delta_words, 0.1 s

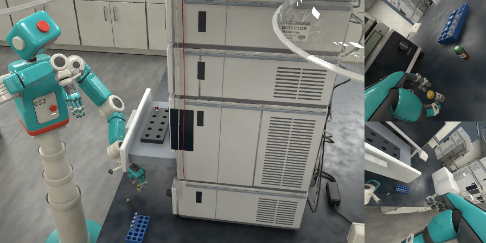R -365 763 1152, 0 100 0, 59 0 -81, 63, tips 10 -8 81, 14 69 82, 3 70 83, -8 70 80, -19 69 68. L -181 1116 1143, 12 99 -8, -84 14 52, 25, tips 10 -14 82, 16 -48 83, 4 -48 83, -7 -26 44, -14 -26 40. Camera 1147, -1 58 82, 100 1 0

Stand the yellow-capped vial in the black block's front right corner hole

R right 0 tipaway 0 L near 1 close 10t500495500i500507500m500505500r500500501l500500500
